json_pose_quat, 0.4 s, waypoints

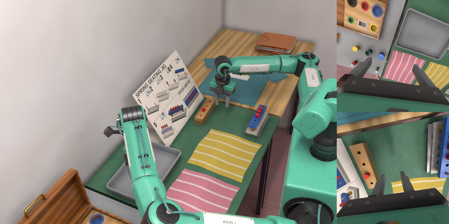R 476 -512 104, -2 1 -100, -99 15 2, 40. L 624 99 260, 0 0 -100, 0 -100 0, 110. Base. Camera 171 901 1200, 30 -73 -62, -94 -33 -6
{"right": {"position": [0.476, -0.512, 0.104], "rotation": [0.004, 0.652, -0.758, -0.008], "gripper": 0.040}, "left": {"position": [0.624, 0.099, 0.260], "rotation": [0.001, -1.000, 0.000, 0.001], "gripper": 0.110}, "base": [0.000, 0.000, 0.000]}

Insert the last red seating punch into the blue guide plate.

{"right": {"position": [0.569, -0.518, 0.080], "rotation": [0.002, 0.652, -0.758, -0.003]}, "left": {"rotation": [0.000, -1.000, 0.000, 0.001]}}
